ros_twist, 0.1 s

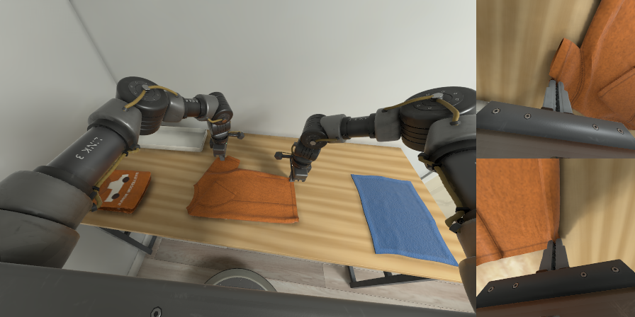R 556 -192 30, 8 0 -100, 100 0 8, 3. L 634 123 49, 5 1 -100, -100 0 -5, 3. Base. Head 5 50. Camera 126 7 656, 64 5 -77, 9 -100 0

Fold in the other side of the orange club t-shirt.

right_twist: {linear: {x: -0.008, y: -0.004, z: 0.029}, angular: {x: -0.03, y: -0.22, z: 0.02}}
right_gripper: {position: 0.000}
left_twist: {linear: {x: -0.049, y: -0.001, z: 0.065}, angular: {x: 0.04, y: -0.17, z: -0.01}}
left_gripper: {position: 0.000}
cmd_vel: {linear: {x: 0.000, y: 0.000}, angular: {z: 0.00}}
head: {pan: 0.00, tilt: 0.00}
